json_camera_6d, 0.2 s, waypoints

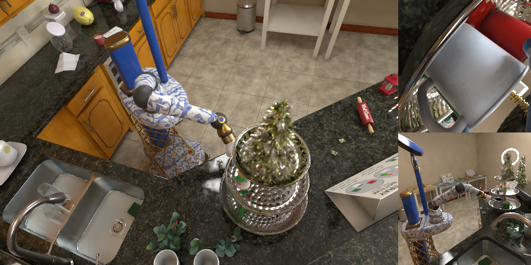R 212 165 1100, 51 86 5, 25 -9 -97, 142, tips 0 -111 126, 73 41 146, -73 41 146. Base. Camera 1110, -12 -58 -81
{"arm": {"position": [0.212, 0.165, 1.100], "rotation": [0.823, -0.507, 0.256, 0.246, -0.087, -0.965], "gripper": 0.142, "thumb": [0.000, -0.111, 0.126], "index": [0.073, 0.041, 0.146], "middle": [-0.073, 0.041, 0.146]}, "base": [0.000, 0.000, 0.000]}

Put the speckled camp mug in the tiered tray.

{"arm": {"position": [0.212, 0.164, 1.101], "rotation": [0.823, -0.507, 0.255, 0.246, -0.087, -0.965], "gripper": 0.142, "thumb": [0.000, -0.111, 0.127], "index": [0.074, 0.041, 0.146], "middle": [-0.073, 0.042, 0.146]}, "base": [0.000, 0.000, 0.000]}
